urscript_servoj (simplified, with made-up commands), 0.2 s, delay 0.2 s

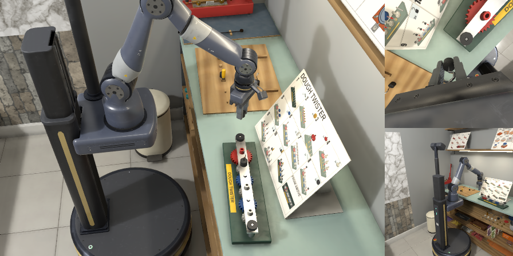R joints 15 32 91 0 57 26, 481 -112 133, 0 0 -100, -65 -76 0, 24. Torso joints 503. Base. Camera 192 -1176 1162, 7 70 -71, 99 -12 -2
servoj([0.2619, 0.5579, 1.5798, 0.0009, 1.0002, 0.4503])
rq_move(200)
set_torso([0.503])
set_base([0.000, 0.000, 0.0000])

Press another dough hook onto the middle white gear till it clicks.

servoj([0.4846, 0.5886, 1.4753, -0.0003, 1.0755, -0.0091])
rq_move(255)
set_base([0.000, 0.000, 0.0001])
